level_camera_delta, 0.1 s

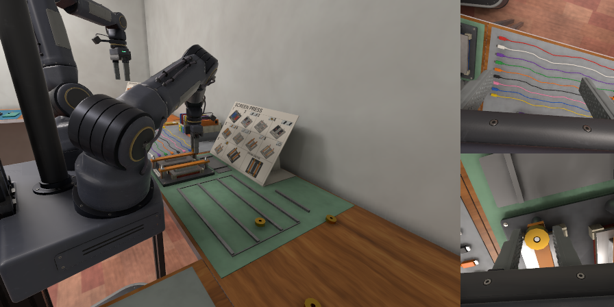R -151 342 959, 0 100 0, 42 0 -91, 38. L -495 43 1059, 0 100 0, -70 0 72, 110. Base. Camera 408, 1 35 94, 100 -4 0

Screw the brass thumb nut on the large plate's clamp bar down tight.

R500500500500493500485 L500500500500500500500
